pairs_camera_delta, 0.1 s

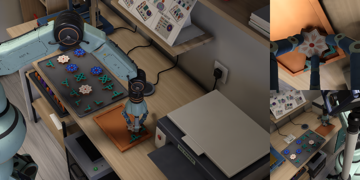R 2 148 1794, -3 74 68, 90 31 -30, 44, tips 0 -31 147, 25 15 147, -26 15 147. Base. Camera 1372, 3 -73 -68

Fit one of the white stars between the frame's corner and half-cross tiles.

position x=+7 y=+7 z=-7 grip=-15 thumb thumb_x=+0 thumb_y=+6 thumb_z=-2 index index_x=-7 index_y=-4 index_z=-3 middle middle_x=+7 middle_y=-5 middle_z=-2 | base forward=+0 left=+0 turn_left=+0.0
